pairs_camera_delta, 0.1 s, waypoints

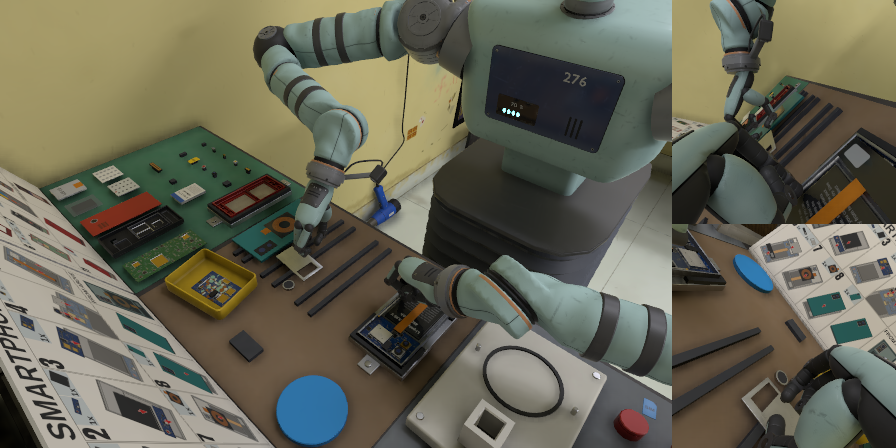R -41 44 737, -5 81 59, -52 48 -71, 7, tips 14 26 90, 15 54 92, 5 36 62. L 102 108 660, -19 56 81, 69 66 -29, 0, tips 18 -37 67, 15 -39 104, 5 -37 62. Base. Camera 537, 1 -77 -64

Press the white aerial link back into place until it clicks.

R: rotation rx=-0.1 ry=-0.1 rz=-0.3 grip=-1 thumb thumb_x=+0 thumb_y=+1 thumb_z=+0 index index_x=+0 index_y=+0 index_z=+0 middle middle_x=+0 middle_y=+0 middle_z=+0 | L: position x=+0 y=-3 z=+0 rotation rx=-4.7 ry=+3.9 rz=-3.9 thumb thumb_x=+0 thumb_y=+0 thumb_z=+0 index index_x=+0 index_y=-2 index_z=+0 middle middle_x=+0 middle_y=+0 middle_z=+0 | base forward=+0 left=+0 turn_left=+0.0
